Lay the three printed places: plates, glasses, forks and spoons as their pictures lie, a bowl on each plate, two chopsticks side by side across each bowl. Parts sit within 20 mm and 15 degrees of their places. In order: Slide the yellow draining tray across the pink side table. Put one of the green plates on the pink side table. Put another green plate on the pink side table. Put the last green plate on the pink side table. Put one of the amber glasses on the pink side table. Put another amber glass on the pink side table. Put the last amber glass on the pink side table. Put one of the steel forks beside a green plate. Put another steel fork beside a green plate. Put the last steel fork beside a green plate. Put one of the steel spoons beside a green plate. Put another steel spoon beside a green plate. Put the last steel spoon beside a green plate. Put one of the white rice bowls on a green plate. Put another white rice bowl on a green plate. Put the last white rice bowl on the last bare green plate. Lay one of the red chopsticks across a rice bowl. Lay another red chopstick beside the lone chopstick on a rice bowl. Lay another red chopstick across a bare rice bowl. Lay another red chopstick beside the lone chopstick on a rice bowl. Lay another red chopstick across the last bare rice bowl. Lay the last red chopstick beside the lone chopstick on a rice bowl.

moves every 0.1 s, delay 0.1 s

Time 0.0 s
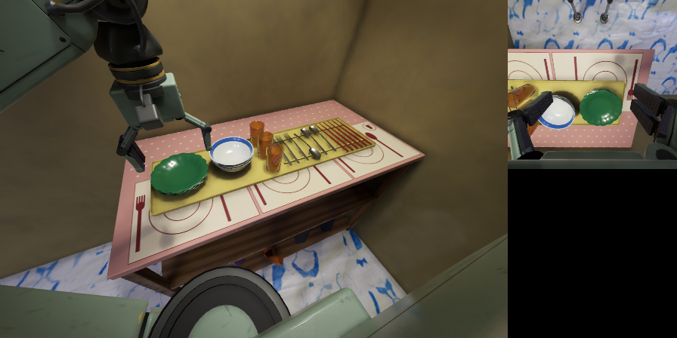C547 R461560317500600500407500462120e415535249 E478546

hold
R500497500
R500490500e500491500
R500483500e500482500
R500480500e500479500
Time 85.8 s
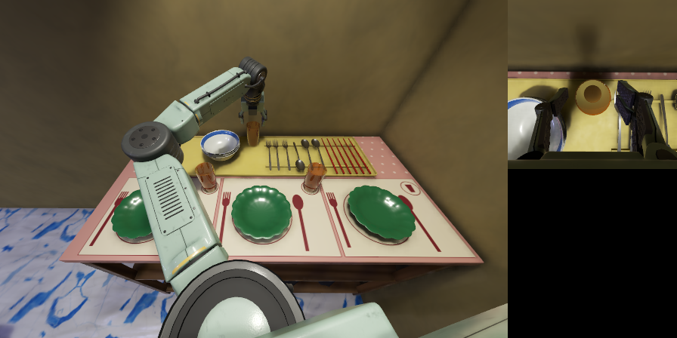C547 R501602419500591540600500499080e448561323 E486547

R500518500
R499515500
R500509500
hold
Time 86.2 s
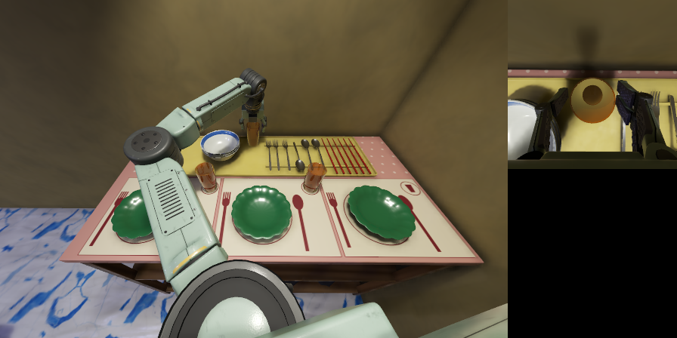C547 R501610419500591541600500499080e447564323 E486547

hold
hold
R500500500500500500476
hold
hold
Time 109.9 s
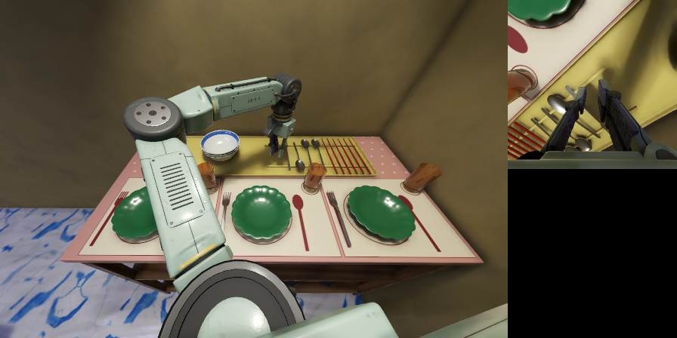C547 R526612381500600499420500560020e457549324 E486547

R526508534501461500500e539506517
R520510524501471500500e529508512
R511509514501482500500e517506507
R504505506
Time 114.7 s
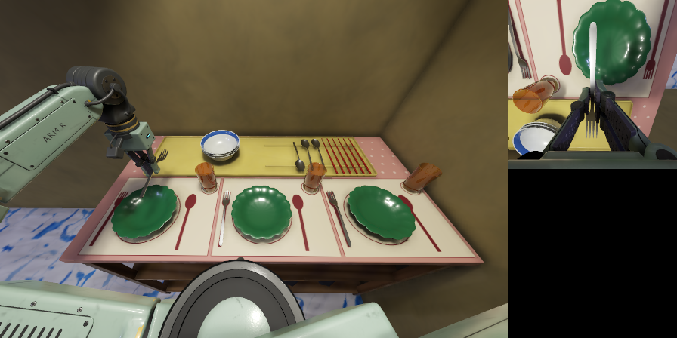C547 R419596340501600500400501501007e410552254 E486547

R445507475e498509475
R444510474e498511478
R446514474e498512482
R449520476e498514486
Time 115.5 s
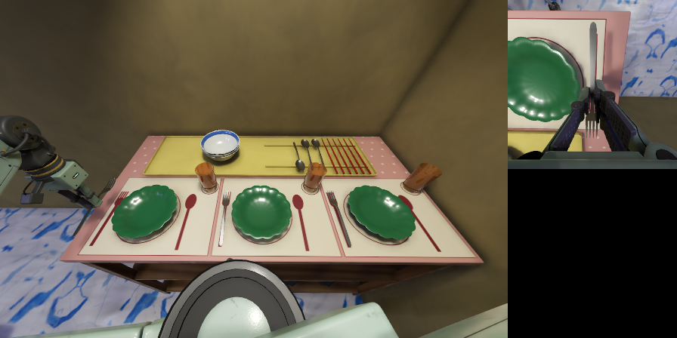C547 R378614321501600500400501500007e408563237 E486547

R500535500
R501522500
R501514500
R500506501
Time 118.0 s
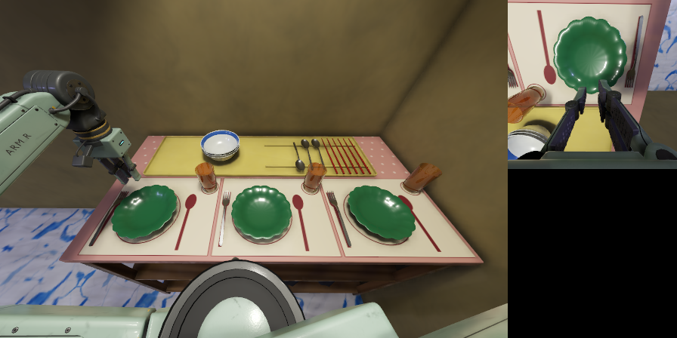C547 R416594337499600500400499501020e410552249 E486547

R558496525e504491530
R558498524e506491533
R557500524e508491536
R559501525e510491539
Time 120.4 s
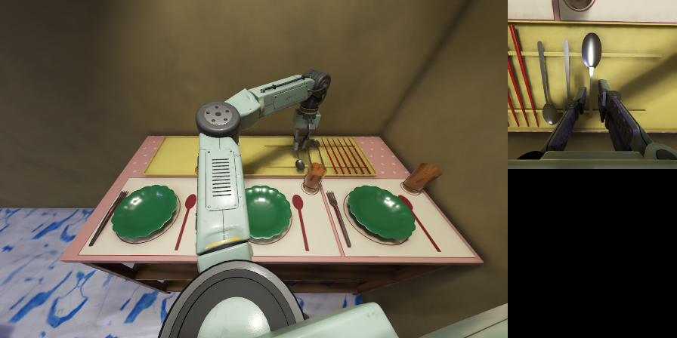C547 R550615392499600499400499500020e481556335 E486547

R499502500
hold
hold
R500507501
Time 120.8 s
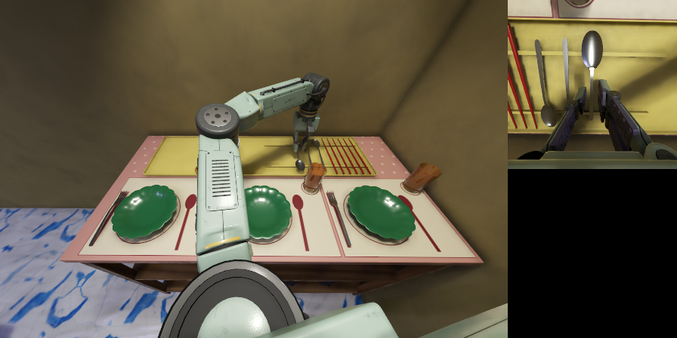C547 R550616392500600499400500500020e481558335 E486547

R501514501
R501519501500501500500
R501520501e500506501
R501517501
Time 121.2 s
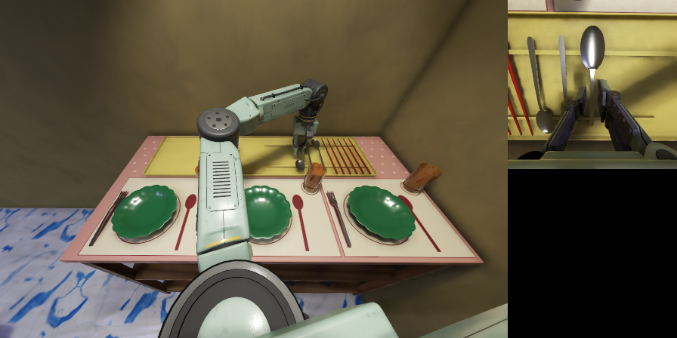C547 R550622393500600499400500500020e481560336 E486547

R501511500
R500506500
R499502500
hold
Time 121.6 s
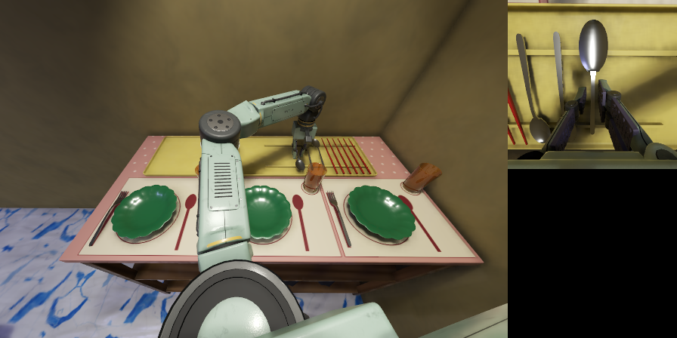C547 R551626393500600500400500501020e481562336 E486547

hold
R500500500500500500480
hold
hold
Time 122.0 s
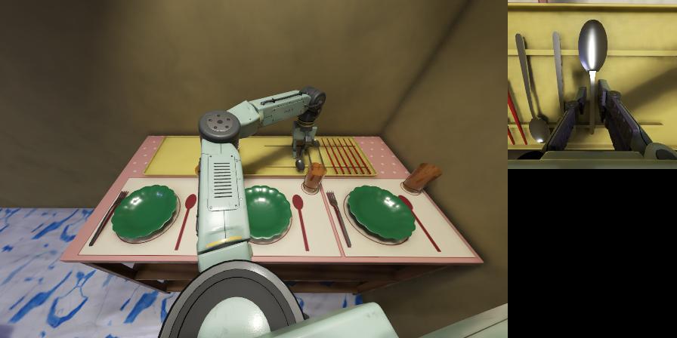C547 R550626393500600500400500501017e481562336 E486547

hold
hold
hold
R500498500
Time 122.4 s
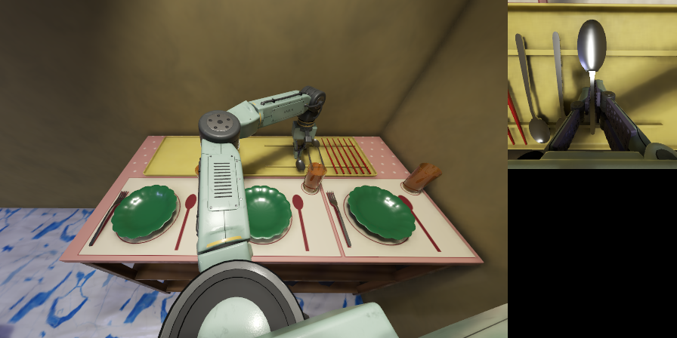C547 R550626393500600500400500501007e481562336 E486547

R500491500
R499481500
R495466497500504500500
R490454493500509500500e490476492
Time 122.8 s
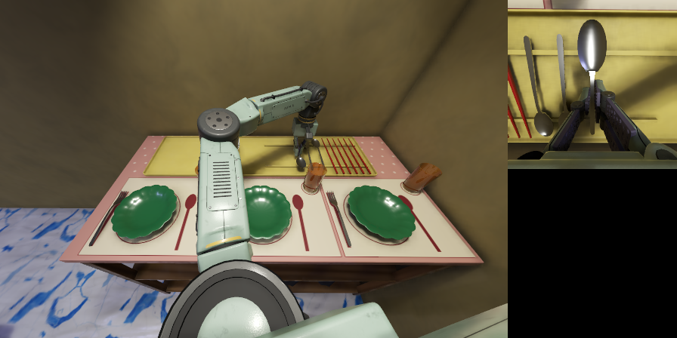C547 R550621393500600500400500501007e481561336 E486547

R480450485500517500500e480473488
R470452479500525500500e468477484
R462461474499532500500e460483481
R457470469499537500500e454489478
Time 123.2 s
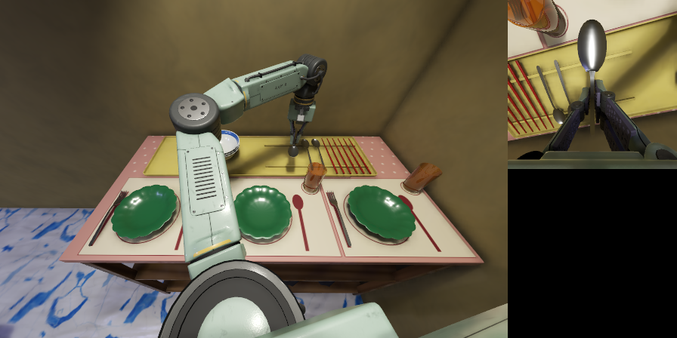C547 R540600386500600501405500531007e472550331 E486547

R453479467499539500500e452496476
R451484466499541501500e452501473
R449488465499543501500e452506471
R448492464499544501500e453511469
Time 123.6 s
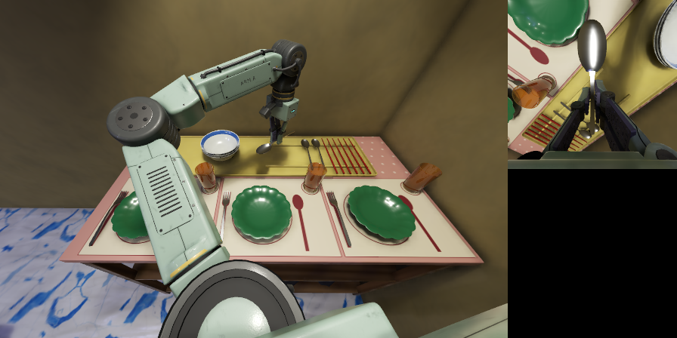C547 R520591371500600501439499579007e451547320 E486547

R448495464498544500500e455510464
R448498463498544500500e458504457
R448499463499544500500e460499450
R448501463500544500500e463501447
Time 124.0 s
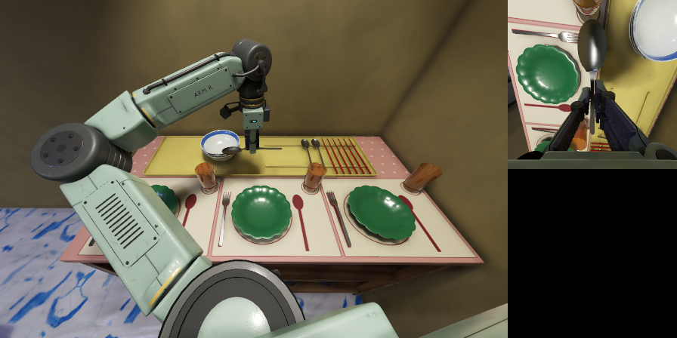C547 R497589356500600501499499600007e431550304 E486547

R448502463499545501500e467501444
R449502464499543501500e474499442
R448503463499544500500e477498435
R448504464499544500500e482501436
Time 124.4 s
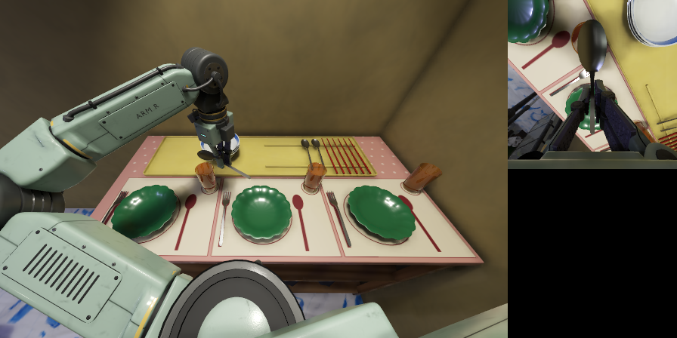C547 R475589340500600501560499580007e416551279 E486547

R449506465499543500500e487504437
R450508465499542500500e494500436
R453513466500540500500e497507441
R459519471500536501500e495524454
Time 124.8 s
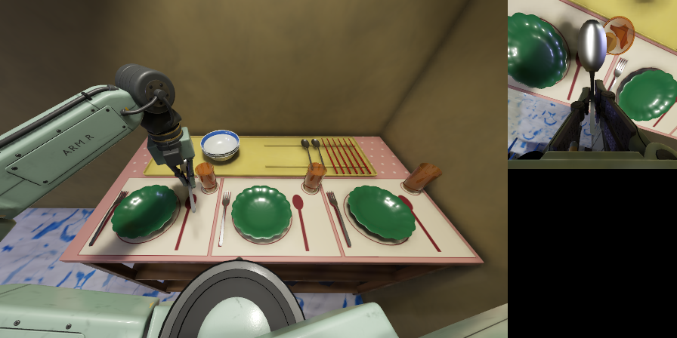C547 R453592325501600500596500527007e410552251 E486547

R475530483500523501500e495530475
R490541494e496527490
R498552499499502500500e496527496
R500557500500501500500e496530495
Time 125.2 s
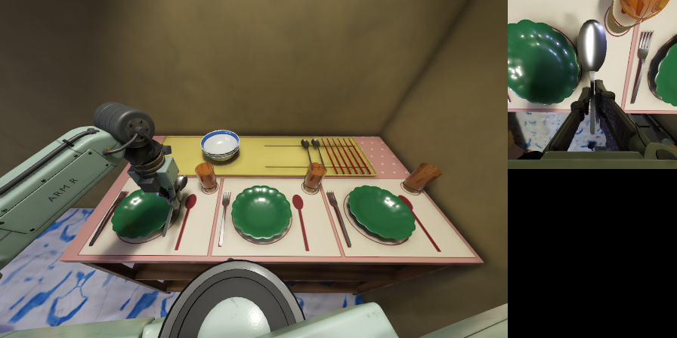C547 R443610318500600499600500500007e408566237 E486547

R500548500e498525496
R501536500
R501523500
R500514500
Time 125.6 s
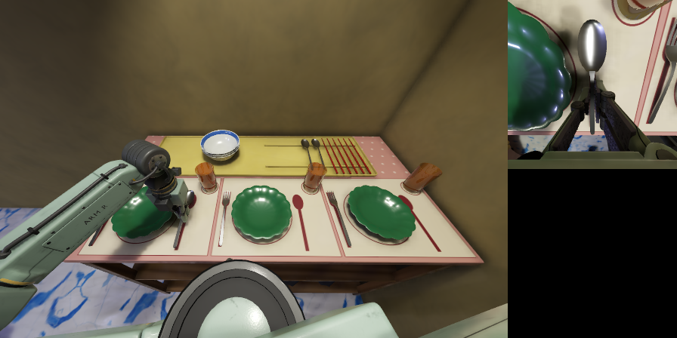C547 R443626318500600500600500499007e407573236 E486547

hold
R500501500
hold
R500500500
R500500500500500500513
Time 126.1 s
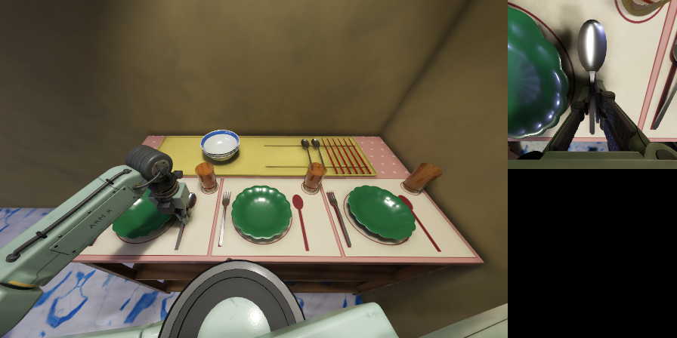C547 R443629318500600500600500499007e407575236 E486547

hold
hold
hold
R500498500
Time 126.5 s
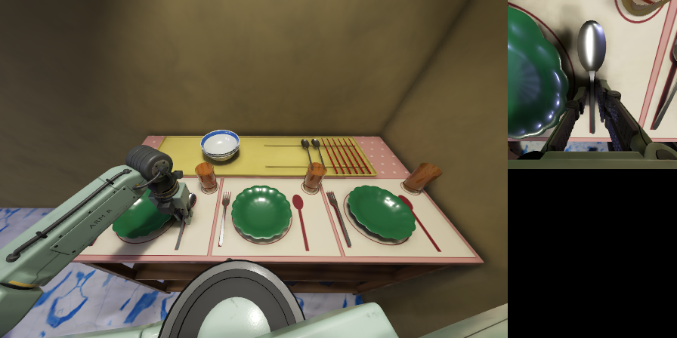C547 R443629318500600500600500499020e407575236 E486547

R500488500
R501475501
R507459505e500476509
R515450510e501468520
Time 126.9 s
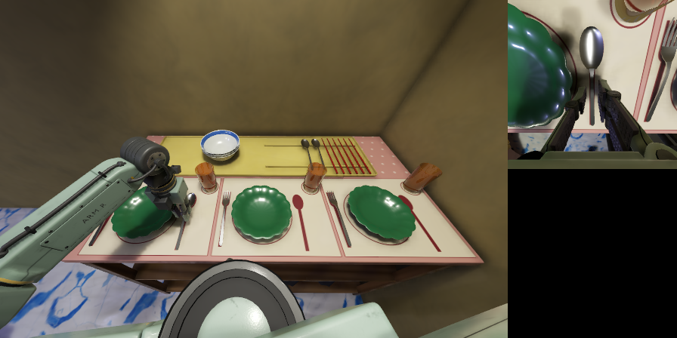C547 R444621319500600500600500500020e407573237 E486547

R529454519e502467536
R541467527e504471549
R550481533e507475559
R554491536e511480563
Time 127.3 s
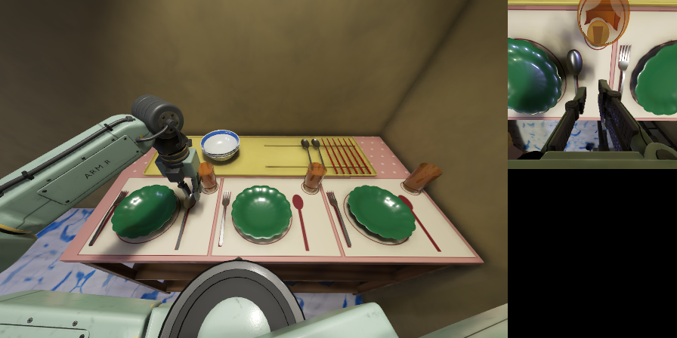C547 R458603328500600500600500499020e408559251 E486547

R554498536e516484563
R554500536e521487561
R554501536e526489560
R555501536e531490558
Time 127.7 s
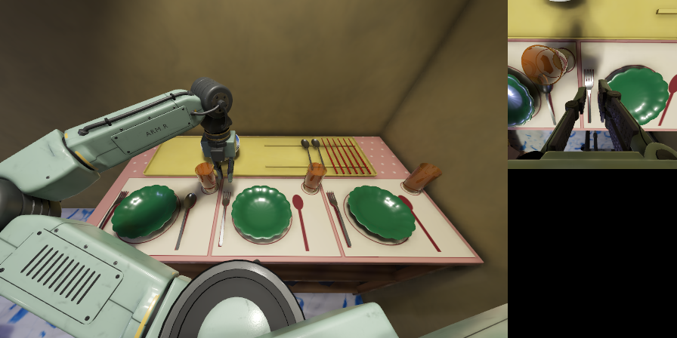C547 R481602343500600499600500499020e415552278 E486547

R555501536e534493555
R555500536e539495553
R555501537e542498550
R553501536e544499544
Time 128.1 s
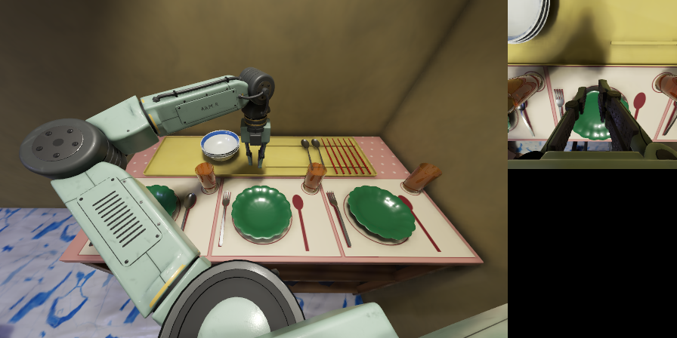C547 R508602361500600499600500499020e436548308 E486547

R553501536e548500541
R553501536e550502537
R554501537e554504535
R554502537e556505530
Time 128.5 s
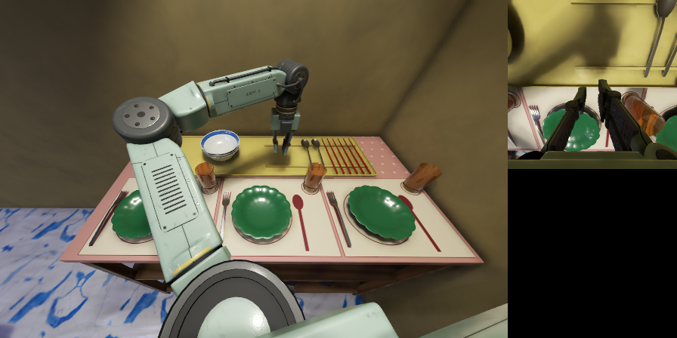C547 R529602374500600499600500499020e452548321 E486547

R553504536e559507526
R553507536e561511522
R550517534e560516518
R543527531e554519513
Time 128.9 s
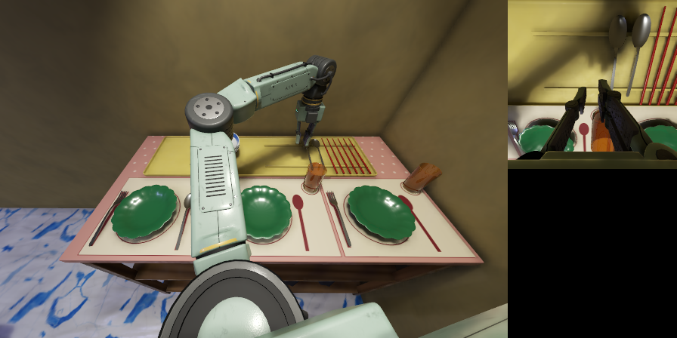C547 R552604389500600499600500499020e478551333 E486547

R528531521
R512528510
R502517504
hold
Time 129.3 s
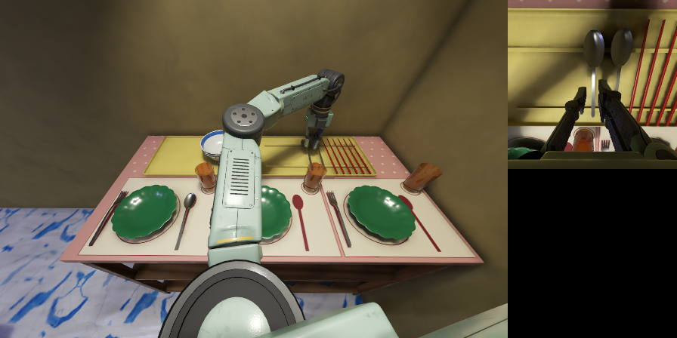C547 R562615396500600499600500499020e495559337 E486547

R500502500
hold
hold
hold
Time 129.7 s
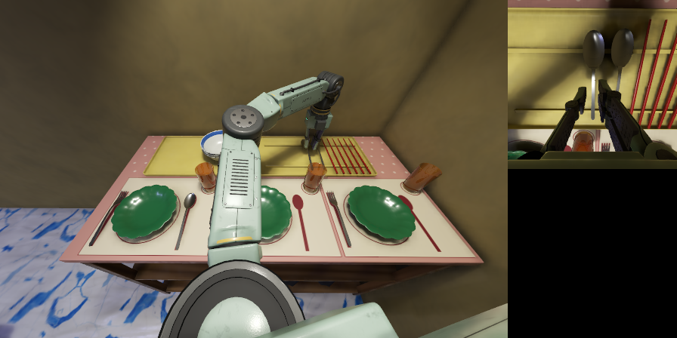C547 R563616396500600500600500499020e494559337 E486547

R500506500
R500513499
R500519499
R501519500
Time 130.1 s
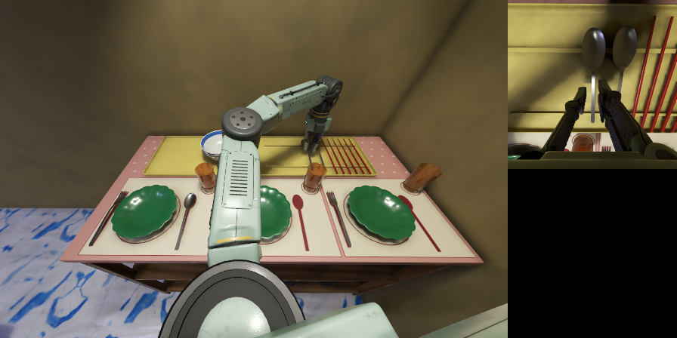C547 R563620396500600500600500499020e494561337 E486547

R501517500
R500512499
R499506500
Re501497500
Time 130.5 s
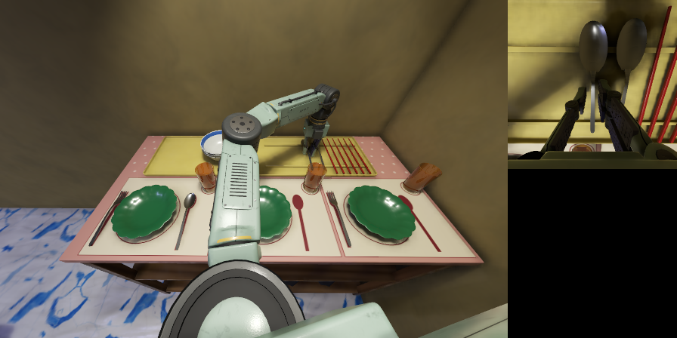C547 R563626396500600500600500499020e493565338 E486547

hold
hold
R500499500500501500480
hold
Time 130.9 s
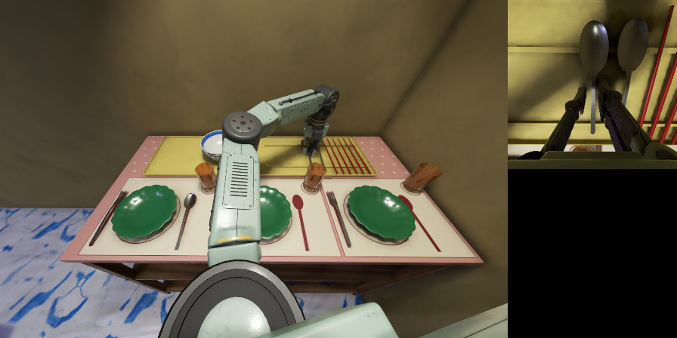C547 R563626396500600500600500499020e494564338 E486547

R500500500500500500500
hold
hold
hold
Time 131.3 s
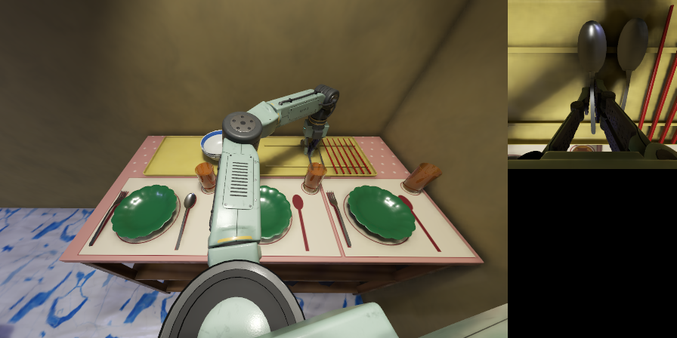C547 R563626396500600500600500499007e494564338 E486547

R501498500
R501491500
R500481499
R499465497
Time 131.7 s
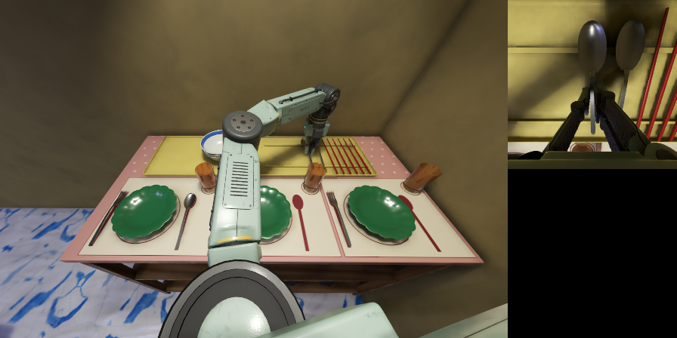C547 R563624396500600500600500499007e494563338 E486547

R498452494e499474494
R496444487
R494444478
R491450468e479472489
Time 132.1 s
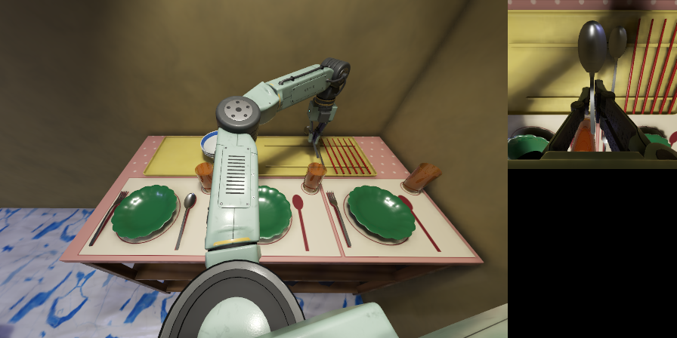C547 R562603392500600501600500499007e492554336 E486547

R488458458e472471486
R486468449e466476485
R485478444
R484488441e463498489
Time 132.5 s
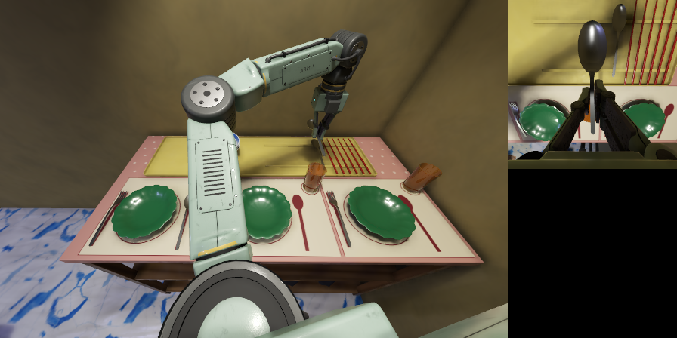C547 R556586372500600501600500499007e480542330 E486547

R483495440
R483499439
R484502439e470497486
R484506438e473496485
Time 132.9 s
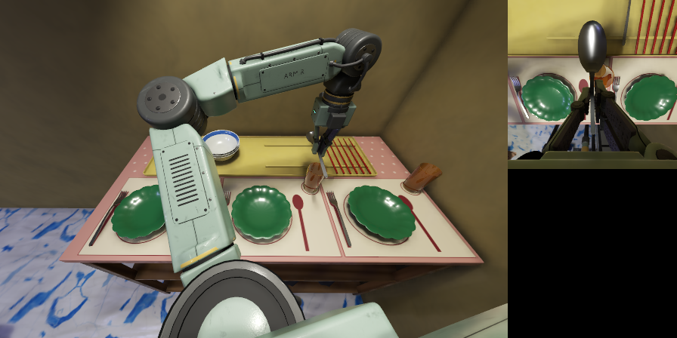C547 R549584347500600501600500499007e465540324 E486547

R484511440
R485519446e480518498
R487529454498499500500e485525503
R493542474e490523504
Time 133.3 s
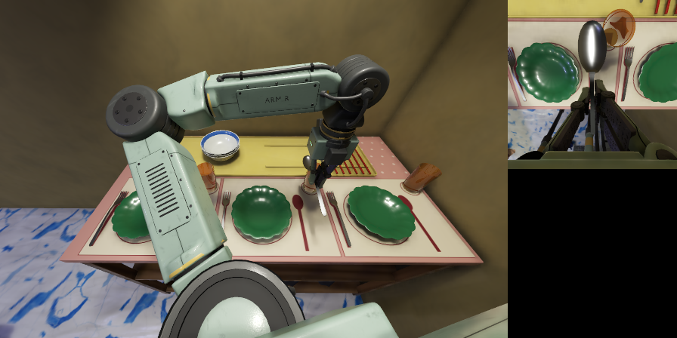C547 R542590322500600501600500499007e454542320 E486547

R498553491e495523506
R500559499e497525508
R500560499e498526508
R500550499e500524507
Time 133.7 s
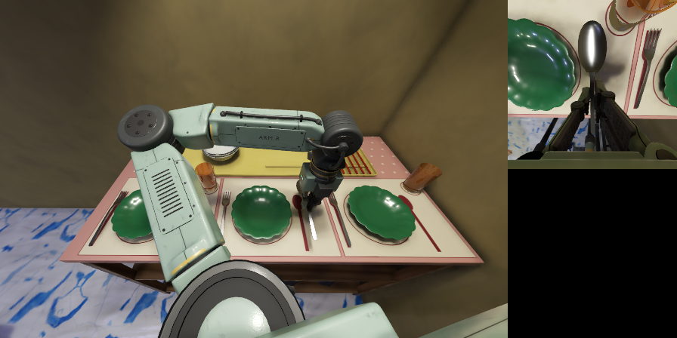C547 R541613318499600499600501500007e451552322 E486547

R500536499e501518505
R500524500e501511503
R500513500e500505501
R500506500
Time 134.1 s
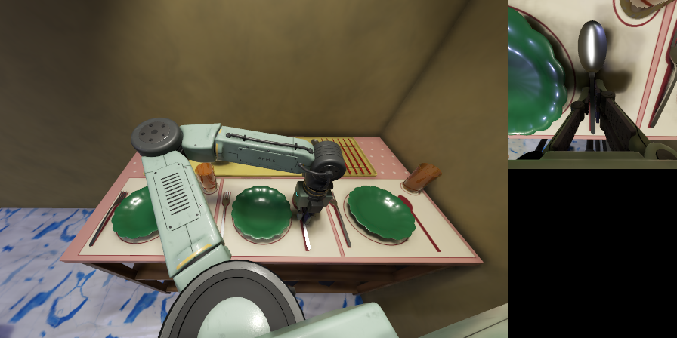C547 R541628318500600499600500500007e451560325 E486547

hold
hold
hold
R500500500500500500513
hold
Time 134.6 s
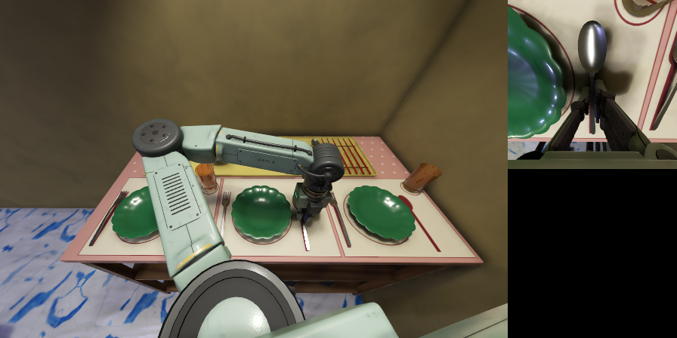C547 R541629318500600500600500500007e451561325 E486547

hold
hold
hold
hold
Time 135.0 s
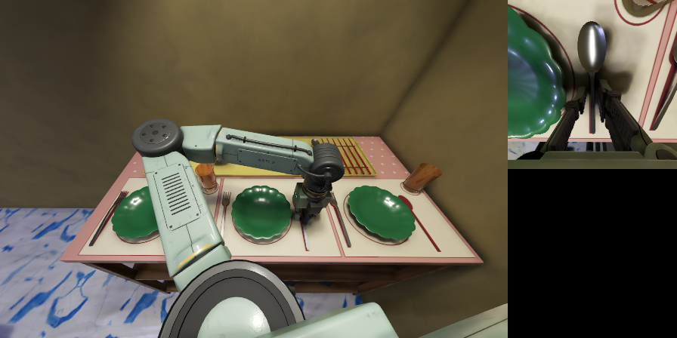C547 R541629318500600500600500500020e451561325 E486547

R500493500
R500482500
R500467500
R500451501e500476493
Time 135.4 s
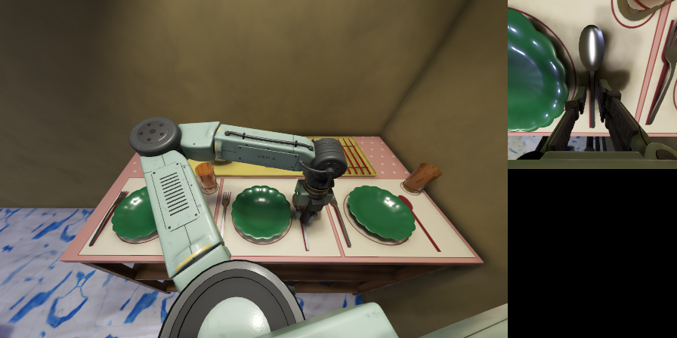C547 R541623318500600500600500500020e451560324 E486547

R504445509e504473494
R510446522e512477499
R516458536e520486506
R521470549e526491511
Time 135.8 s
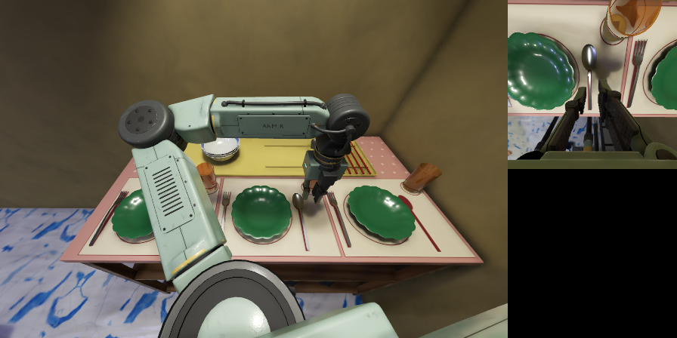C547 R544601324500600500600500500020e453550323 E486547

R524482556e530495513
R524491558e533499514
R525495560e536503515
R526499561e538504514
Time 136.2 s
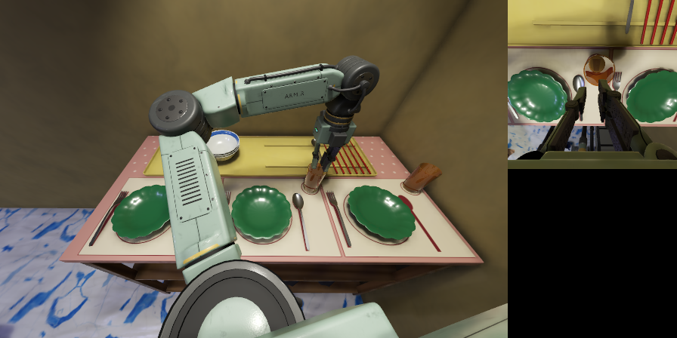C547 R554593348500600499600500500020e465548328 E486547

R525503560e540506513
R525506561e544508512
R525511558e546510510
R525518558e549514508
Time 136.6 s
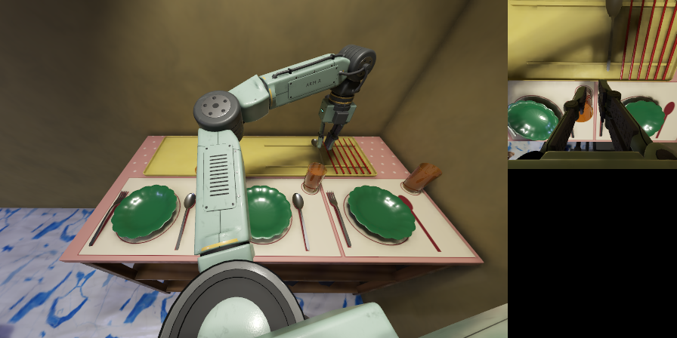C547 R565594373500600498600500500020e483550333 E486547

R522528553e547518506
R518540545e542523505
R513542531
R507537517
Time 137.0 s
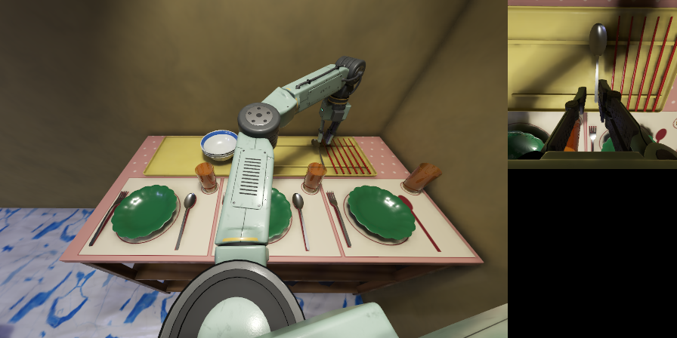C547 R574607394500600498600500500020e504558336 E486547

R502524506
R500512502
hold
hold
